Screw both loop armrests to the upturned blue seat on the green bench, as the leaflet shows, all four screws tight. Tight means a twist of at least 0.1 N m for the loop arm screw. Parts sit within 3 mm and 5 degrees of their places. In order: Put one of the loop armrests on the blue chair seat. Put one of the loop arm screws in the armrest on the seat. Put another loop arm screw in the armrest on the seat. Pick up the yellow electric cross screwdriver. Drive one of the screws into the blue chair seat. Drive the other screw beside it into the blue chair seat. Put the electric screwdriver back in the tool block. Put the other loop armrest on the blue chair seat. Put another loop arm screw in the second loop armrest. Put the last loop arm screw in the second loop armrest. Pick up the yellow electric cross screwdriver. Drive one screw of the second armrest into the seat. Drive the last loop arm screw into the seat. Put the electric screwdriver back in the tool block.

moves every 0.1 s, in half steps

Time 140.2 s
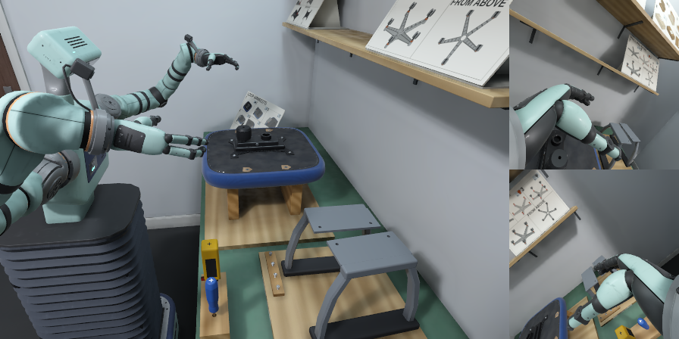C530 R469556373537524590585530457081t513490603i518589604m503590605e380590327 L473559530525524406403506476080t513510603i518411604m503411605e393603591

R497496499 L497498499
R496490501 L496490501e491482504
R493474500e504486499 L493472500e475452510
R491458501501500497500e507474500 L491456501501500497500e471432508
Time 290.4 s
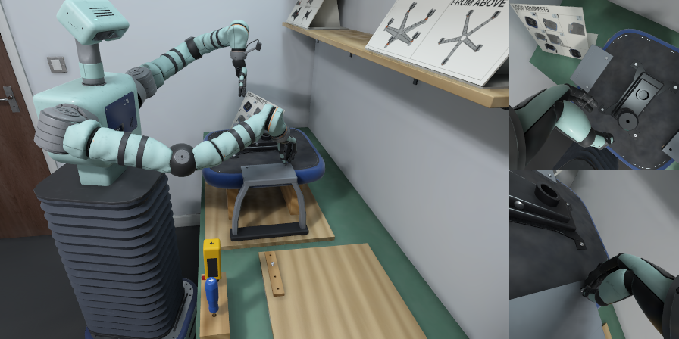C530 R529629488500600500573500568004t513531604i520548605m505548605e451602436 L489584547499574432499432426051t512493604i518428605m503429605e435554606

R496500498
hold
R498500497
R498500497
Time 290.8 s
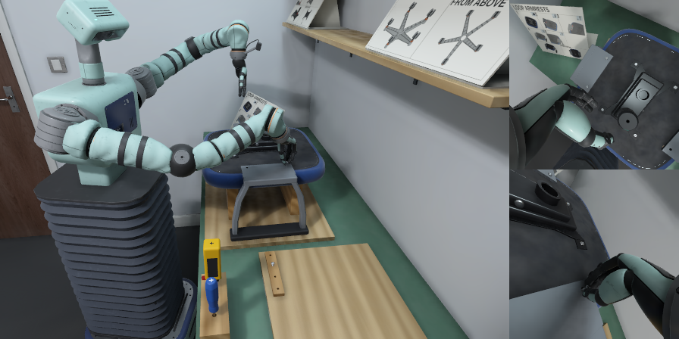C530 R529630488500600500573500568004t513531604i520548605m506548604e451602436 L489584547499574432499432426051t512493604i518428605m503429605e435554606

R496500498
hold
hold
hold
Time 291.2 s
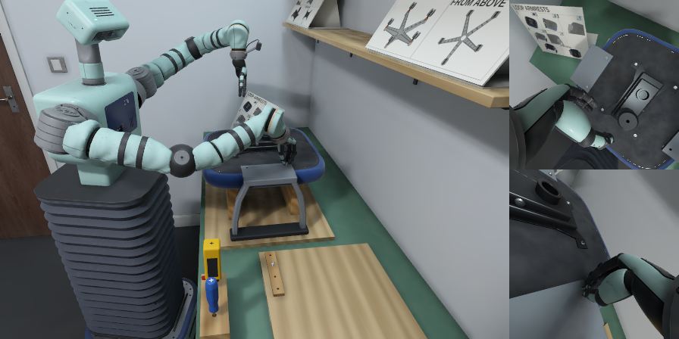C530 R529630488500600500573500568004t513531604i520548605m506548604e451603436 L489584547499574432499432426051t512493604i518428605m503429605e435554606

R496498498
hold
R494498499
R494500499
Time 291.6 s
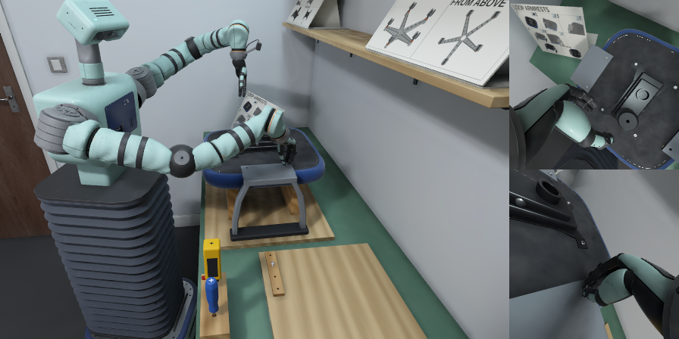C530 R528631488500600500573500568004t513531604i520548605m506548604e451603436 L489584547499574432499432426051t512493604i518428605m503429605e435554606

R496500498
R496500498
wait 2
Rt500503499i500499500m500498500
Rt500501500m500499500
Rt500499500i500501500m500501500
Rt500499500i500502500
Rt500498500i500503500m500502500
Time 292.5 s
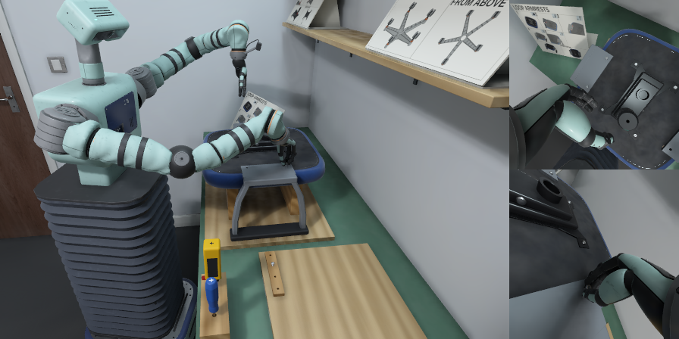C530 R528631488500600500573500568007t513530604i520549605m506549605e451603436 L489584547499574432499432426051t512493604i518428605m503429605e435554606

Rt500497500i500503500m500503500
Rt500494500i500505500m500506500
hold
Rt500496500i500504500
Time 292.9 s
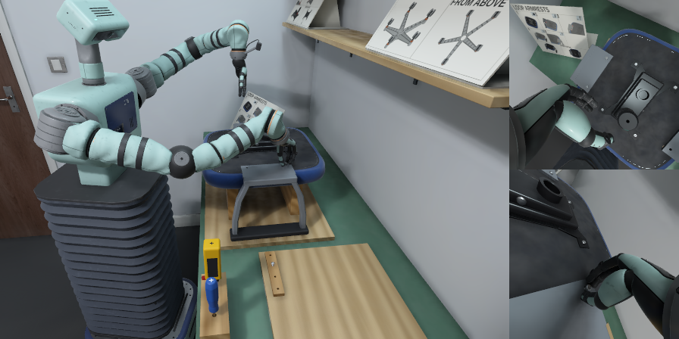C530 R528631488500600500573500568016t513525604i520554605m506554605e451603436 L489584547499574432499432426051t512493604i518428605m503429605e435554606

Ri500502501m500502501
Rt500498501
R496494498
R498490497t500499500
R495478489500502500500
